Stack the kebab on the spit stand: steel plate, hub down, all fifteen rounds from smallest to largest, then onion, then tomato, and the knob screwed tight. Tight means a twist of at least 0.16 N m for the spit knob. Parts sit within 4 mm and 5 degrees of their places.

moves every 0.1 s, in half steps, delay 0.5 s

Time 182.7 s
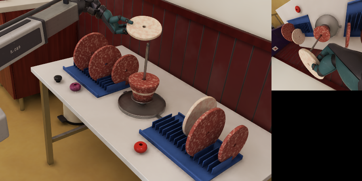C531 R502622596596480480520598497008t517538621i516562622m504559622r489554618l473559608e438607588

Rt498529485i503477492r500499500
hold
hold
R501508503497500505500
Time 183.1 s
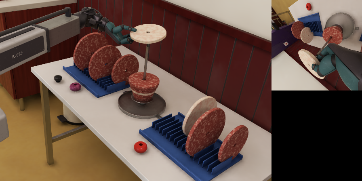C531 R506628587592464483532593480008t516537621i516562622m504559622r488555618l473559608e440620582

R499518506495502511500
R500522509495502511500
R501522507495502509500
R501520503
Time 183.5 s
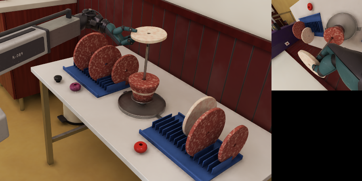C531 R507629586592464483533592479009t515536622i516561622m503559622r488556618l473559608e441621582

R502522501
R503522499500500500500
R503520499t498529484r500498499
R500520500
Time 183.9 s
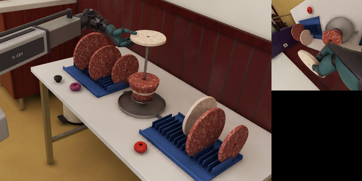C531 R507632587594469483527593476009t514536622i516561622m503559622r488556618l473559608e442622583

R500526500
R500544500i504476491
R503564499
R502582501501500503500
